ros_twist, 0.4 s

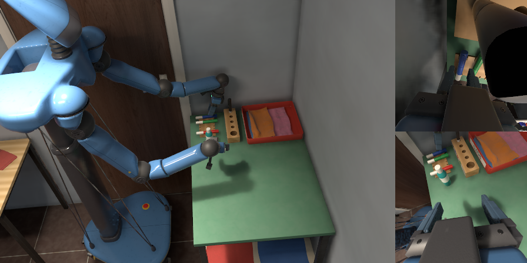R 581 -9 928, 14 69 -71, 98 -19 0, 94. L 565 362 836, -35 0 -94, -1 -100 0, 32. Base. Camera 582 -1229 2217, -5 72 -69, 99 -4 -11

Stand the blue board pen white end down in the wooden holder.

right_twist: {linear: {x: 0.000, y: 0.000, z: 0.000}, angular: {x: 0.00, y: 0.00, z: 0.00}}
right_gripper: {position: 0.094}
left_twist: {linear: {x: -0.007, y: 0.000, z: -0.037}, angular: {x: 0.01, y: 0.11, z: 0.00}}
left_gripper: {position: 0.032}
cmd_vel: {linear: {x: 0.000, y: 0.000}, angular: {z: 0.000}}
